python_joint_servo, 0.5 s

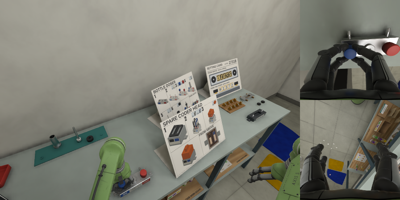R joints 40 -17 91 38 121 146 26, 402 -467 969, 0 0 -100, 57 82 0, 126, tips 18 -74 147, 18 74 147, -18 74 147, -18 -74 147. L joints -8 -32 66 84 75 -165 -159, 400 152 913, 0 0 -100, 47 -88 0, 7, tips 19 12 145, 18 -11 145, -18 -10 146, -18 11 145. Torso joints 729. Base. Head 4 36. Camera 120 5 1592, 81 6 -59, 7 -100 0
right.servo_j([0.699, -0.297, 1.581, 0.666, 2.120, 2.550, 0.457])
right.gripper.move(0.126)
right.move_thumb(0.018, -0.074, 0.147)
right.move_index(0.018, 0.074, 0.147)
right.move_middle(-0.018, 0.074, 0.147)
right.move_ring(-0.018, -0.074, 0.147)
left.servo_j([-0.142, -0.550, 1.145, 1.467, 1.310, -2.877, -2.774])
left.gripper.move(0.007)
left.move_thumb(0.019, 0.012, 0.145)
left.move_index(0.018, -0.011, 0.145)
left.move_middle(-0.018, -0.010, 0.146)
left.move_ring(-0.018, 0.011, 0.145)
torso.move(0.729)
base.move(0.000, 0.000, 0.000)
head.move(0.069, 0.629)

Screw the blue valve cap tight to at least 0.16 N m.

right.servo_j([0.698, -0.295, 1.580, 0.666, 2.120, 2.549, 0.458])
left.servo_j([-0.143, -0.580, 1.199, 1.431, 1.253, -2.819, -2.622])
left.gripper.move(0.011)
left.move_thumb(0.019, 0.014, 0.145)
left.move_index(0.018, -0.014, 0.145)
left.move_middle(-0.018, -0.013, 0.145)
left.move_ring(-0.018, 0.014, 0.145)
